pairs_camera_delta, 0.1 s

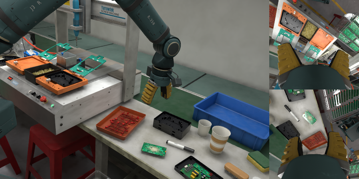R 77 30 843, -13 88 46, -78 20 -59, 64. L -467 -338 1011, -8 89 44, -97 -18 19, 87. Camera 649, 9 -89 -44

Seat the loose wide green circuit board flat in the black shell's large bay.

R: position x=+18 y=+38 z=+19 rotation rx=+1.4 ry=-7.9 rz=-4.2 grip=-1 | L: position x=-12 y=-3 z=+4 rotation rx=+0.0 ry=-0.1 rz=+0.1 grip=+1
